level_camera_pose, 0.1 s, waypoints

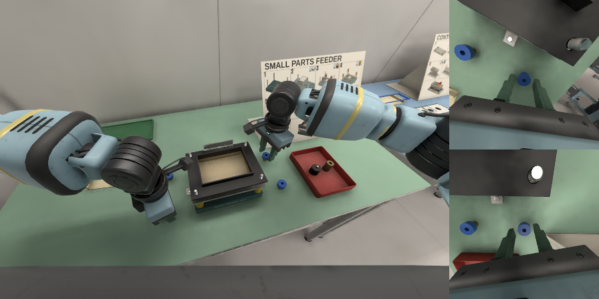R 147 417 351, 0 100 0, -49 0 87, 38. L -149 417 154, 0 100 1, 49 1 -87, 38. Base. Head 0 49. Camera 1337, 0 75 66, 100 0 0
R537604338500600500451500587038 L463604288500600501549501413038 B500500500 E500500

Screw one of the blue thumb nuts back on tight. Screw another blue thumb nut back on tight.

R537606338500600501451500587038 L463606288500600502549502413038 E502500
